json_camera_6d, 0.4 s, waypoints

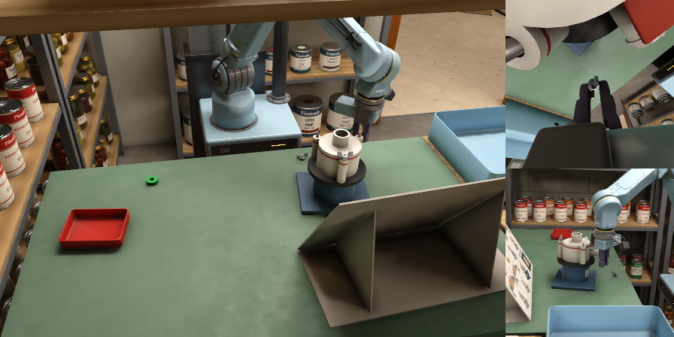R 274 -80 1120, -2 79 61, -85 -33 41, 13. Base. Camera 721, 1 -79 -61
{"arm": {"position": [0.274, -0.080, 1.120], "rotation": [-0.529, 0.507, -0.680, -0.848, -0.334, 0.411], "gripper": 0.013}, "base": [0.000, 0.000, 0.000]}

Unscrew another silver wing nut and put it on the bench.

{"arm": {"position": [0.281, -0.036, 1.188], "rotation": [-0.747, 0.398, -0.532, -0.664, -0.460, 0.589], "gripper": 0.000}, "base": [0.000, 0.000, 0.000]}
